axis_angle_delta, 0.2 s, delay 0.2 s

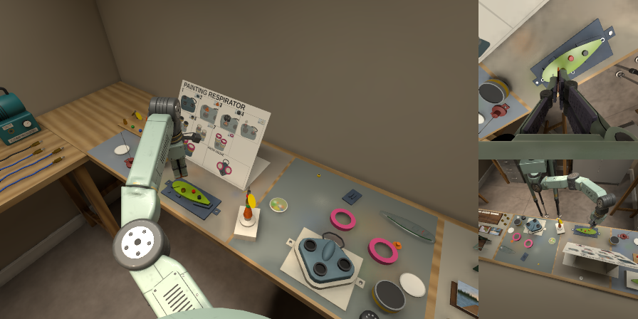R 682 465 953, 3 0 -100, -74 -67 -2, 2. Base. Camera 194 53 1568, 68 27 -68, 38 -93 1

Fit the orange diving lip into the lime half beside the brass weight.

position: -1.4 3.8 -4.8; rotation: 0.37 -0.07 -0.93 1.4; gripper: 0.0
base: 0.0 0.0 0.0
